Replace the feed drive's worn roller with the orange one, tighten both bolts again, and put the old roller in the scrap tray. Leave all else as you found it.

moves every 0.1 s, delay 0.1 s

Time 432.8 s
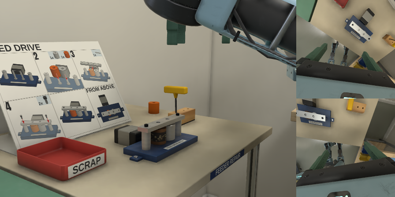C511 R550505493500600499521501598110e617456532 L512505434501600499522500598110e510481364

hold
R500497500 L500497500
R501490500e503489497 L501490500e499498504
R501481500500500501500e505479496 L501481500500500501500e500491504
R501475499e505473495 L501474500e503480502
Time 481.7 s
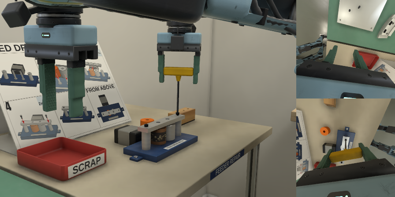C511 R516532473500600500596500473079e578467519 L465530375500600500419500558050e497484305

R500504500
R500504500500500500500
R500503500
hold
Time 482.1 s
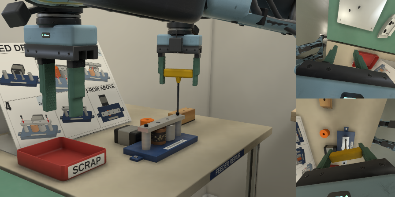C511 R516534473500600500595500469079e578467519 L465530375500600500419500558050e497484305

hold
R500501500500477500500e499502500
R500501500500454500500
R499501500500445500500e499507502
R499501500500444500500
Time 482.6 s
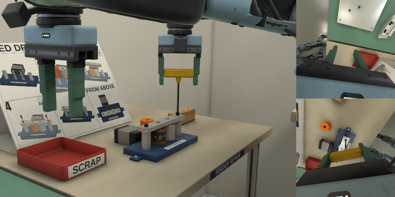C511 R516534473500600500600500501079e578469520 L465530375500600500419500558050e497484305

R500501500501444500500
R500501499501444500500e499508502
R500501500500444500500
R500501500500444500500
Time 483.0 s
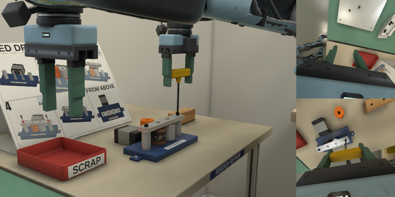C511 R516534473500600500559500581079e577472521 L465530375500600500419500558050e497484305

R500501499500444500500e498508501
R500501499501444500500
R500501499501444499500e498506500
R500501500500444499500
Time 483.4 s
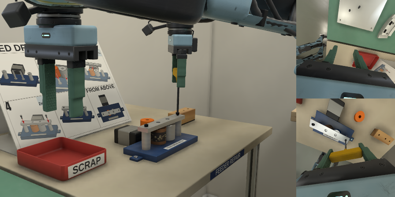C511 R516533472500600500481500598079e577475521 L465530375500600500419500558050e497484305

R501501500500444500500e500507502
R501501500500445500500
R501501500500444500500e500504501
R501501500501444499500
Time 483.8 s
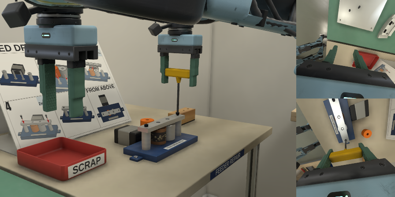C511 R516533472500600500421500561079e577478522 L465530375500600500419500558050e497484305

R501501500501444500500
R501501500501444500500e499507501
R501501501500444499500
R501501501500445499500e499504500
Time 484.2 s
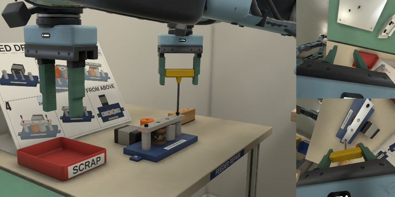C511 R516533472499600500404499473079e576480522 L465530375500600500419500558050e497484305

R501501501500445499500
R501501501501444500500e499504500
R500501501501444500500
R500501501501444499500e499504500
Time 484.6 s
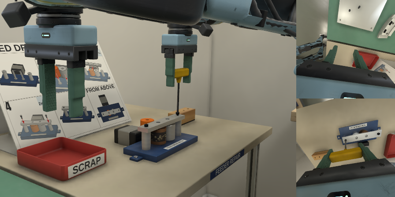C511 R516533472499600500455500411079e576482523 L465530375500600500419500558050e497484305

R500501501500444499500
R500501501500448500500e500502500
R500497501500468500500
R500494500501492500500
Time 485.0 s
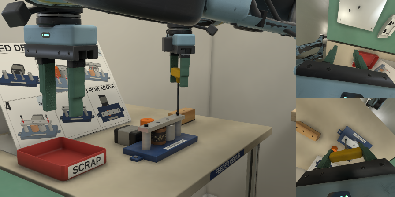C511 R516533473500600500529500404079e576484523 L465530375500600500419500558050e497484305

R500494500501521500500
R501497500500543500500
R501500500499554500500e501494500
R500500499500556500500
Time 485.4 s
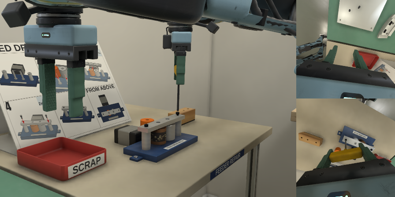C511 R517532473500600500491500400079e576483522 L465530375500600500419500558050e497484305

R500499499500555500500
R500500499500555500500e500495499
R500500500500556500500
R500500500500556500500
